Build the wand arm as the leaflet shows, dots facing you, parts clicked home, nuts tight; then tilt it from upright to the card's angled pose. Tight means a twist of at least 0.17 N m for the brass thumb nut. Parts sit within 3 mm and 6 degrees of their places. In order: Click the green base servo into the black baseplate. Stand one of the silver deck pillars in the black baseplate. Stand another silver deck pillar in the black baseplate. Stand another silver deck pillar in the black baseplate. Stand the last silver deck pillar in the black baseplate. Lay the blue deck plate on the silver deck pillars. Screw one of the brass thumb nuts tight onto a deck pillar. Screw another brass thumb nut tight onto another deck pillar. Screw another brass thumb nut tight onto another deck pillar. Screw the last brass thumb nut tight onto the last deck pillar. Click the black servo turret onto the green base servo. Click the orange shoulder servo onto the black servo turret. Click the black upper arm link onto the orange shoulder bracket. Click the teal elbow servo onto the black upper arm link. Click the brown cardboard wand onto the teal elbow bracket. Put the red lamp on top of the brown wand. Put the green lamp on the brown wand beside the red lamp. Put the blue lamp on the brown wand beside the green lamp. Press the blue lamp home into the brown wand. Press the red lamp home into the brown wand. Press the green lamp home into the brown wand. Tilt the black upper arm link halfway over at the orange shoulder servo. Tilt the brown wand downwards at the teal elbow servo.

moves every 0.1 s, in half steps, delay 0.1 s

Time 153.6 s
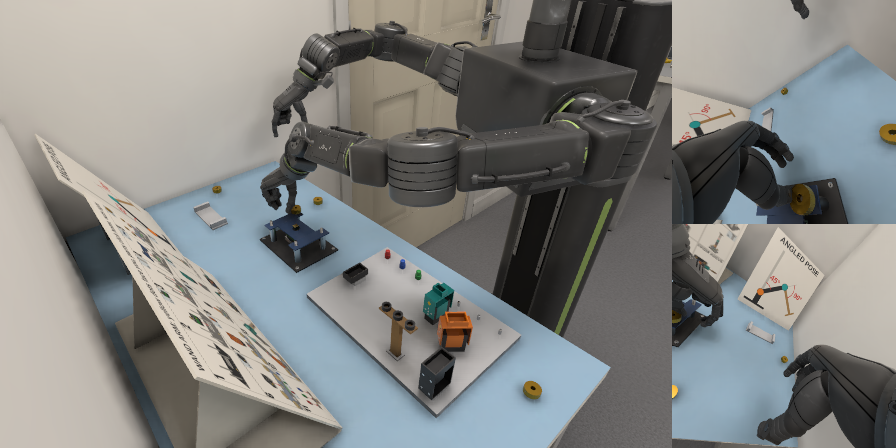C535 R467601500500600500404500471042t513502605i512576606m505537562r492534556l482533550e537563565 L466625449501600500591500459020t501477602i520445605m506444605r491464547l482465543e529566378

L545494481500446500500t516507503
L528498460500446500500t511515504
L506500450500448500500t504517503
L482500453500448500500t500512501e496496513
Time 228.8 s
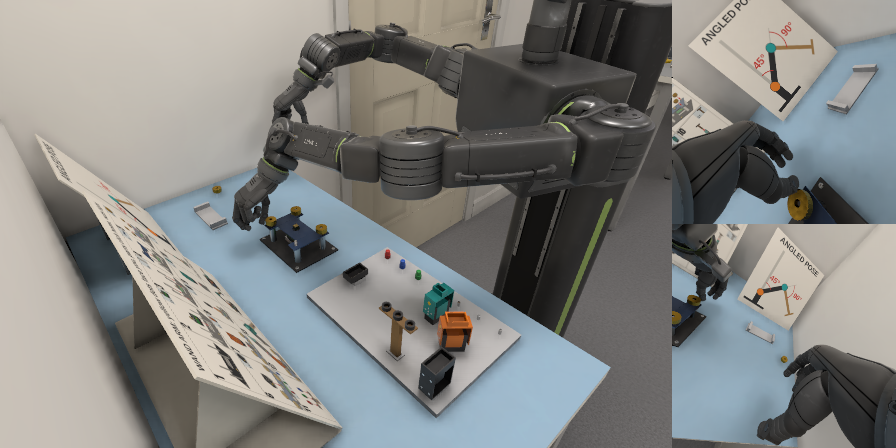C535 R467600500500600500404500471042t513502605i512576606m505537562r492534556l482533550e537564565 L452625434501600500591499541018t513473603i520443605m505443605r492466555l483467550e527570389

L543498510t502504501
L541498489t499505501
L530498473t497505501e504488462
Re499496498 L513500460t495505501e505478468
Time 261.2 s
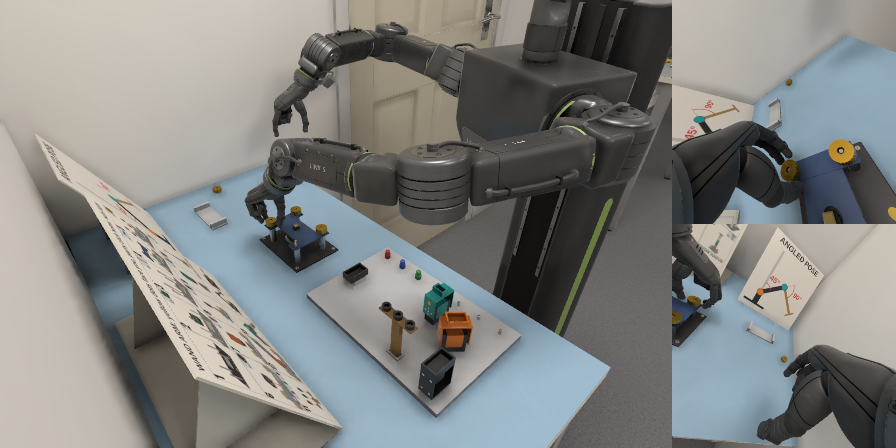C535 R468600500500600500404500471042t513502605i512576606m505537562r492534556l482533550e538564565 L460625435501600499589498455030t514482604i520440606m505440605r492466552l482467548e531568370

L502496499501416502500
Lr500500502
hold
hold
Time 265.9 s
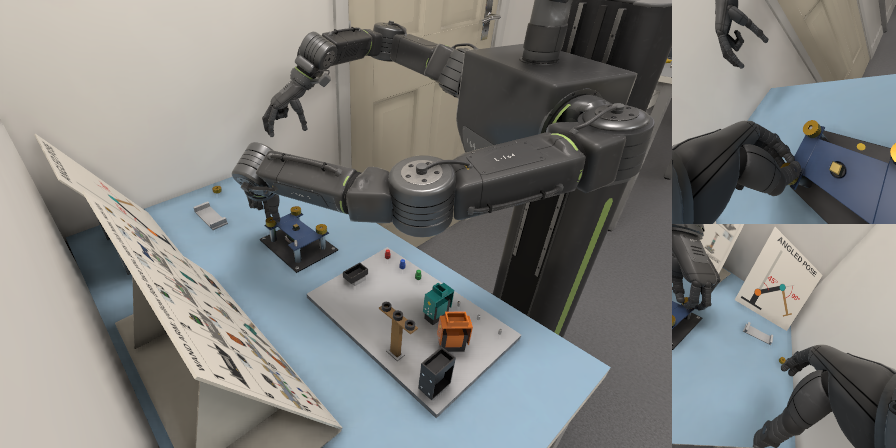C535 R464599499500600500404500472070t513497605i520579605m506581605r492534556l482533550e536563564 L461625436500600501522501402006t523465601i520448604m505445605r491465549l482466545e529579379

R383522486499508502500t500511500i500487500m500488500 L495496496t489521504i500490501m500493501r500500502
R377532486499508502500t500511500i500494500m500488500 L499492498t488516501i500496500m500496500r500500502l500500501e495484505
R379538487501508504500t500505500i500495500m500495500 L502470501t495505500m500499500e498478501
R383542488501508504500t500504500i500498500m500496500 L507454498498498501500t499499500l501500501
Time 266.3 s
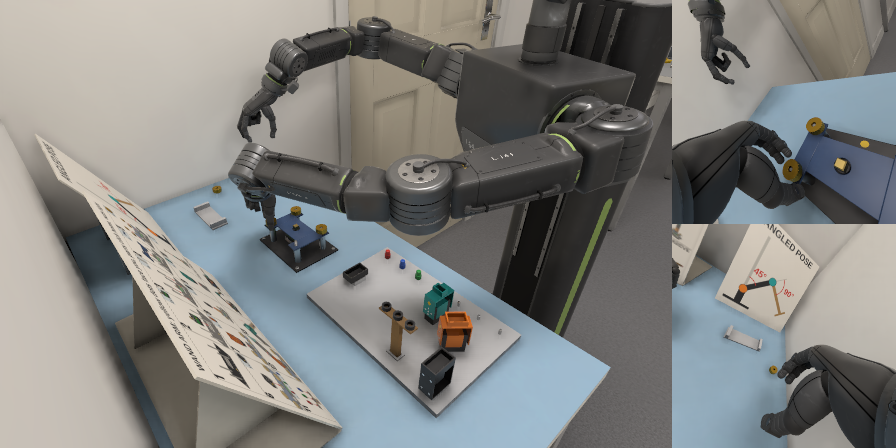C535 R446603497501600500403501476044t513511605i520567605m506567605r492534556l482533550e525558556 L459624435500600501522501402035t511486605i520438605m505438605r491466553l482467548e529578380

R385550487501508502500t500501500m500499500 L511446489500488500500t502496500r500500502l500500501
R385556487499508502500t500504500i500498500m500497500r500500498l500500499 L516446473500478500500l500500501
R392566486499508502500t500499500i500499500m499500500r500501500l500499500 L532446447500464500500
R400572487501508504500t500504500i500497500m500498500r500500499l500500499 L547446422500456500500
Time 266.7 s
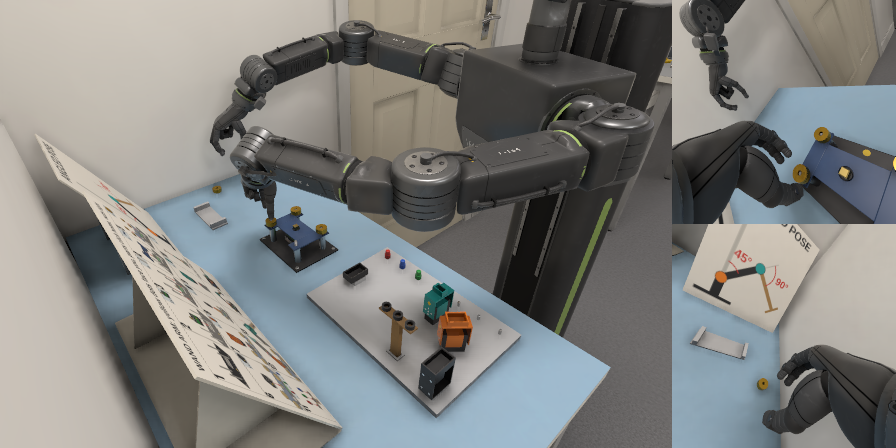C535 R427611495501600500402501480039t513513605i520565605m505564605r492534555l482533550e513558544 L461616433500600501529501404032t512483605i520438605m505438605r491466555l482467549e529574375

R426570490t500501500i499500500m500501500r500500501l500500501 L560452403501452498500l501500501e561456372
R452564493501506504500t500501500i500501500 L567458394501450498500
R476550497i500501500m500501500 L568464390501450498500
R490534499 L569466388501450498500
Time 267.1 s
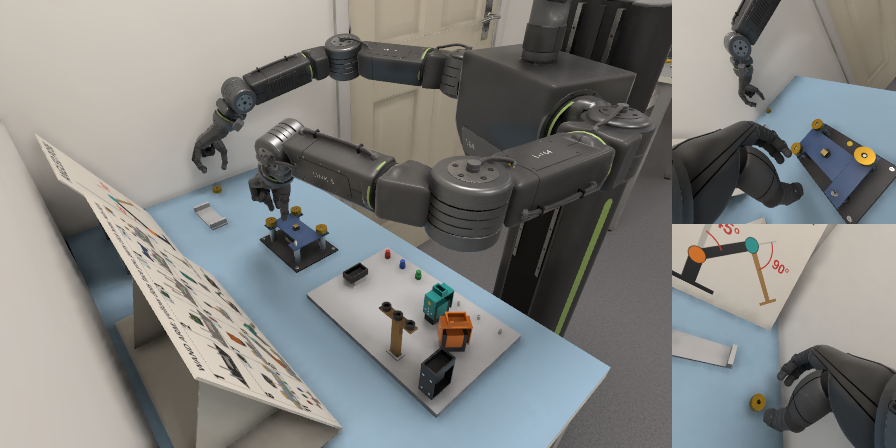C535 R415622494501600500401501484038t513515605i520564605m505565605r492534556l482533550e505564532 L469609418499600500553501415032t513483605i520438605m505438605r491466556l482467550e538567355

R498518501 L569470386501450498500
L568474384501448498500e597470413
L568478384501448498500
L568478384501448498500
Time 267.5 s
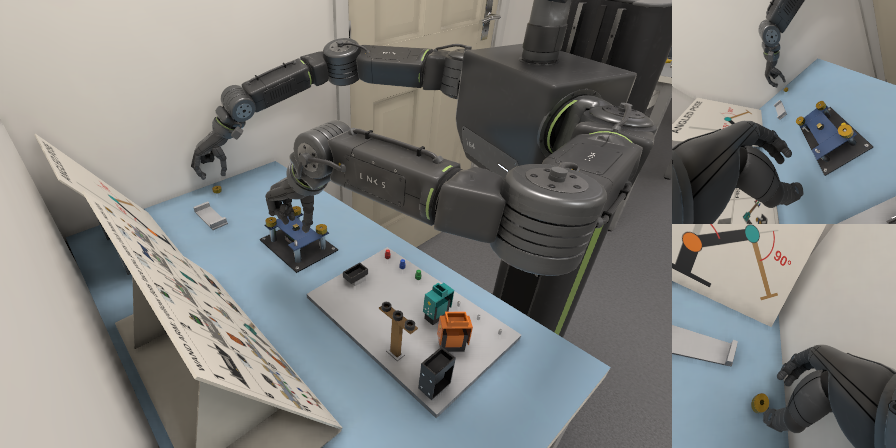C535 R413626494500600500401500485038t513514605i520565605m505565605r492534556l482533550e503567530 L480604400499600501575501434032t513483605i520438605m505438605r491466556l482467550e553561339

R502498499 L567480386501450498500
L567482386499450498500
L568484384499448498500
L568486384499448498500e602498462
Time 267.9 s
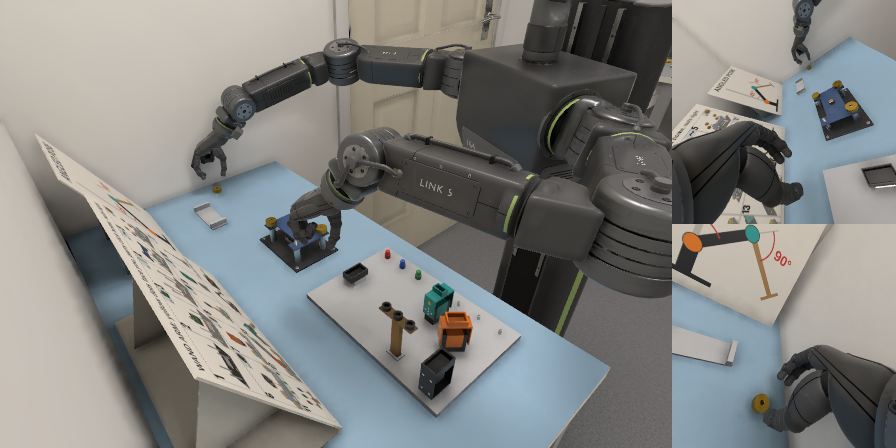C535 R413626494500600500401500485038t513514605i520565605m505565605r492534556l482533550e503567530 L490601382499600501591501458032t513483605i520438605m505438605r491466556l482467550e570559328

L568486384499448498500
L568486384499448498500
L568488384499448498500
L568492384499448498500
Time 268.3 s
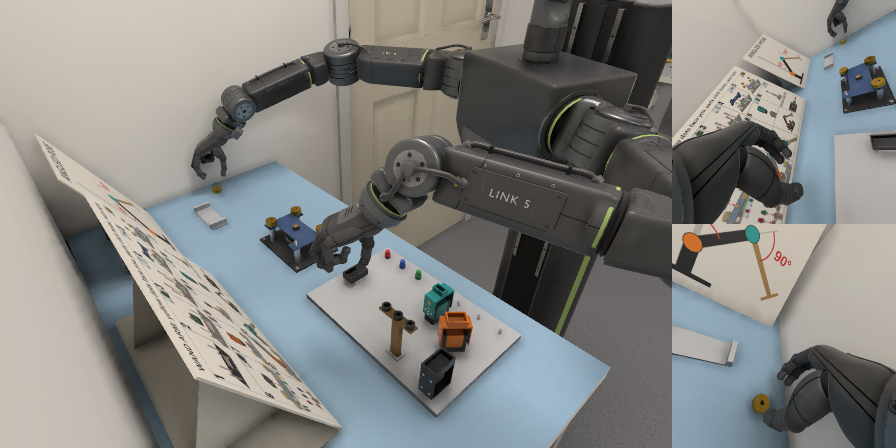C535 R413626494500600500401500485038t513514605i520565605m505565605r492534556l482533550e503567529 L501599363500600501599501486032t513483605i520438605m505438605r491466556l482467550e587560322

L568494384499448498500
L567498386499450498500
L557502402498454499500
L544510423498460499500
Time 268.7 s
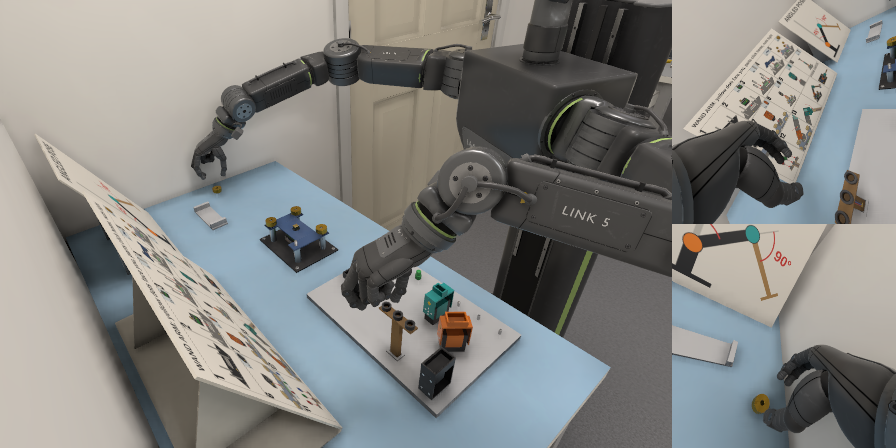C535 R413626494500600500401500485038t513514605i520565605m505565605r492534556l482533550e503567529 L512598345500600501599500514032t513483605i520438605m505438605r491466556l482467550e603563320

L528514452498472499500
L515518475
hold
hold
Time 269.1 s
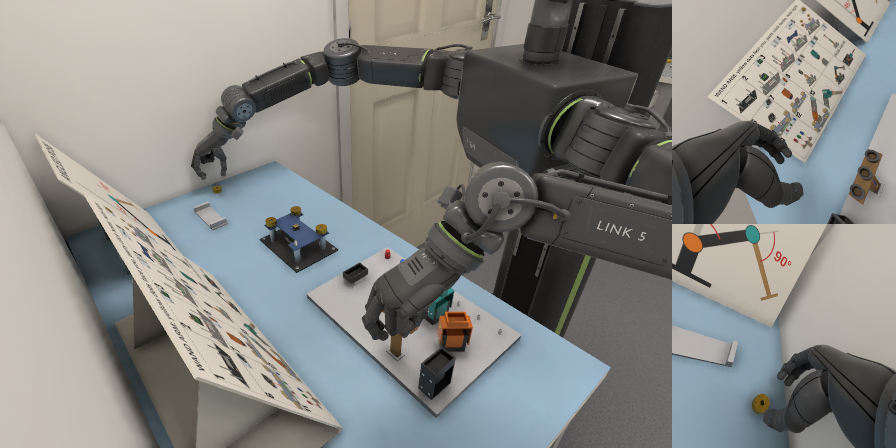C535 R413626494500600500401500485038t513514605i520565605m505565605r492534556l482533550e503567529 L516600337500600500596500529032t513483605i520438605m505438605r491466556l482467550e610565320

L502502501
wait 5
L501498502
hold
hold
R502508501 L501498502
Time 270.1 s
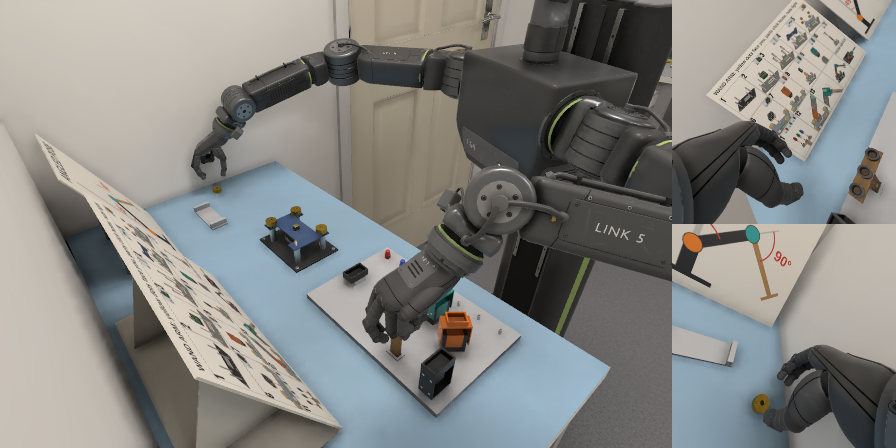C535 R413626494500600500401500485038t513514605i520565605m505565605r492534556l482533550e503567529 L516601337500600500596500529032t513483605i520438605m505438605r491466556l482467550e610566320

R504520501e498504493
R504540501
R504552501
R502554501
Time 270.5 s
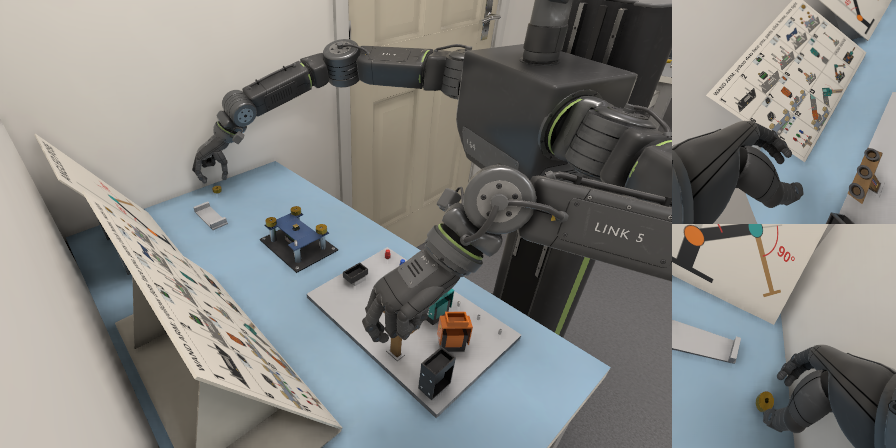C535 R414630494500600500401500485038t513514605i520564605m505565605r492534556l482533550e503568529 L516601337500600500596500529032t513483605i520438605m505438605r491466556l482467550e610566320

R502546501
R502528501
hold
hold
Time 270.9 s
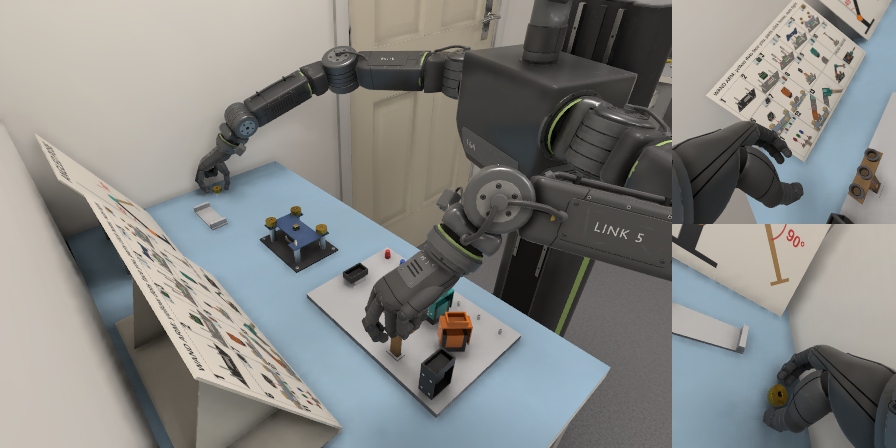C535 R414637494500600500401500485038t513514605i520564605m505565605r492534556l482533550e503571527 L516601337500600500596500529032t513483605i520438605m505438605r491466556l482467550e610566320

R504500501
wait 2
Rt500505500i500495500m500495500
hold
Rt500505500i500495500m500495500
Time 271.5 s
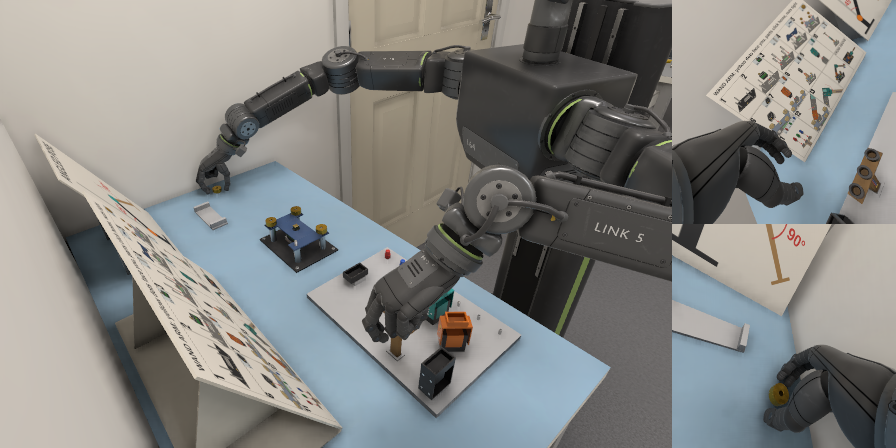C535 R414637494500600500401500485034t513516605i520562605m505563605r492534556l482533550e503572528 L516601337500600500596500529032t513483605i520438605m505438605r491466556l482467550e610566320

Rt500505500i500495500m500495500
Rt500505500i500495500m500495500
Rt500505500i500495500m500495500
Rt500505500i500495500m500495500
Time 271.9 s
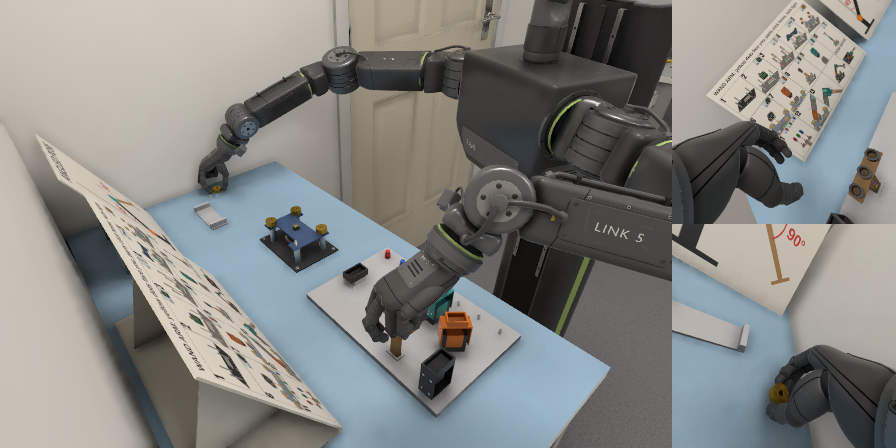C535 R414637494500600500401500485022t513522605i520556605m505556605r492534556l482533550e503572528 L516601337500600500596500529032t513483605i520438605m505438605r491466556l482467550e610566320

Rt500500499i500499500m500495500
Rt500505498i500498499m500498499
Rt501511497i499496498m500497498r500500498l500500498
Rt501517495i499493498m500495497
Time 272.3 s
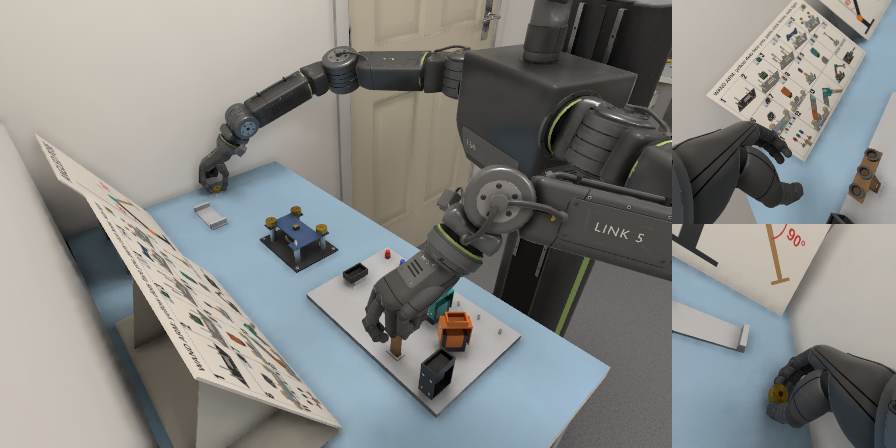C535 R414637494500600500401500485019t513523604i520554605m505554605r492534556l482533550e503572528 L516601337500600500596500529032t513483605i520438605m505438605r491466556l482467550e610566320

Rm500494497r500500497l501500498
R502494501i499492498l501500498
R502486501r500500498
R502472501r500500498l500500498
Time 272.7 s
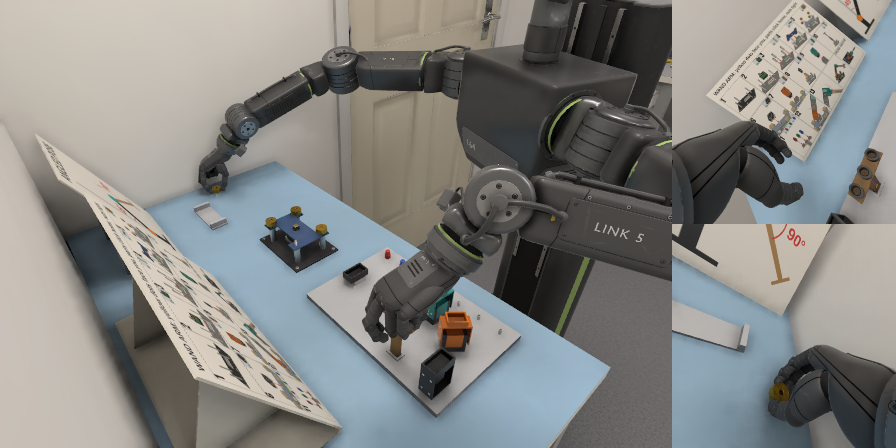C535 R414637494500600500401500485017t513525604i520554605m505554605r492534553l483533548e503572528 L516601337500600500596500529032t513483605i520438605m505438605r491466556l482467550e610566320

R502458501r500500498l500500498
R509446490500494500500
R524438473500484500500r500500498l500500498
R543440450500472500500e512466522
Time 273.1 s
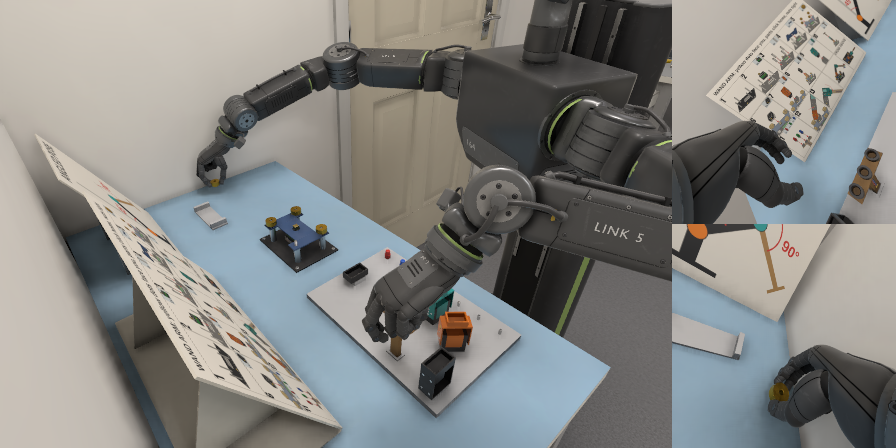C535 R414631493500600500401500483017t513525604i520554605m505554605r492533551l482533546e503569529 L516601337500600500596500529032t513483605i520438605m505438605r491466556l482467550e610566320

R562446428500462500500e512466522
R575456411500456500500r500501498l500501499e513472520
R582464400498452499500e507482512
R585470397499450498500e501486502
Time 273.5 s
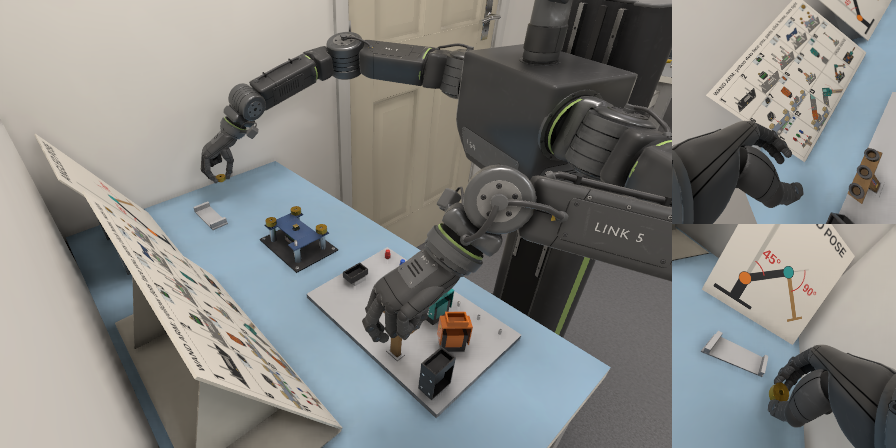C535 R423622482499600500407499464017t513525604i520554605m505554605r492534548l482534544e505564533 L516601337500600500596500529032t513483605i520438605m505438605r491466556l482467550e610566320

R585474395499450498500e501488498
R587478396501450498500m499493498r499501499l500501499e496490491
R588480394500450500500e492490483
R588482394498450499500
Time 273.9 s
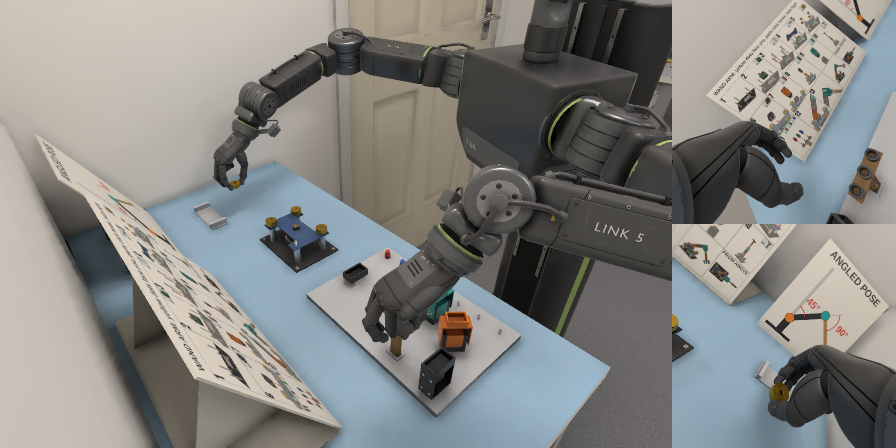C535 R437618465499600500420500440017t513525604i520554605m505554605r492535547l482535543e506561533 L516601337500600500596500529032t513483605i520438605m505438605r491466556l482467550e610565320

R588484394498448499500
R588488394499448498500
R588490394499450498500
R588492392499450498500e479498448
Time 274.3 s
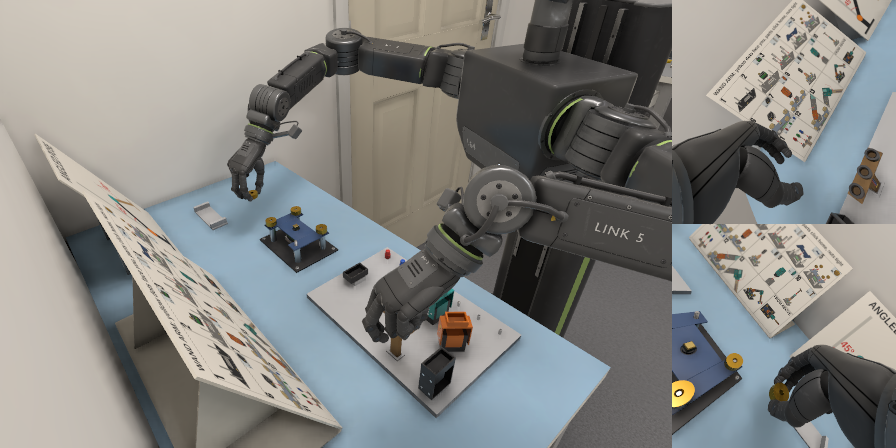C535 R450616448499600500440500420017t513525604i520554605m504554605r491535547l482535543e504560530 L516601337500600500596500529032t513483605i520438605m505438605r491466556l482467550e610565320

R588492394498450499500e479494442
R587494396500450500500
R585498395500450500500
R578504406498452499500
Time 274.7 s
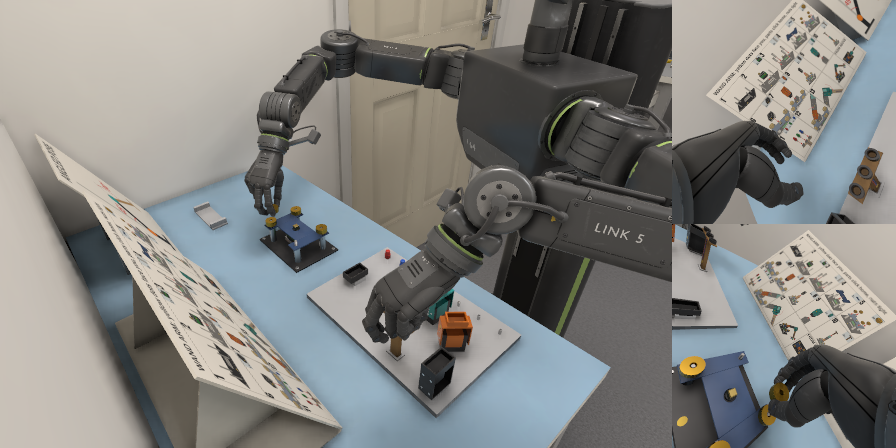C535 R464615430500600500465500406016t513525604i520554605m504554605r491535547l482535543e501560521 L516601337500600500596500529032t513483605i520438605m505438605r491466556l482467550e610566320

R565510423498458499500
R546516448498468499500t501513497m501493497r500501500
R527520472
R511522489
